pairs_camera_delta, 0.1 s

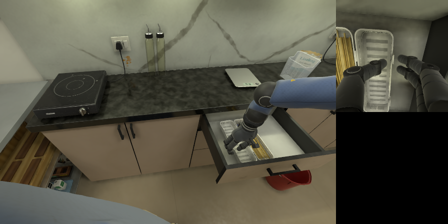R 351 191 765, 0 71 71, -99 12 -11, 24, tips 0 -24 177, 15 23 178, -15 23 179. Base. Camera 1362, 0 -70 -71

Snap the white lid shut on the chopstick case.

position x=+0 y=+9 z=+9 rotation rx=+0.2 ry=+0.0 rz=+0.0 grip=+1 thumb thumb_x=+0 thumb_y=-1 thumb_z=+0 index index_x=+0 index_y=+0 index_z=+0 middle middle_x=+0 middle_y=+0 middle_z=+0 | base forward=+0 left=+0 turn_left=+0.0
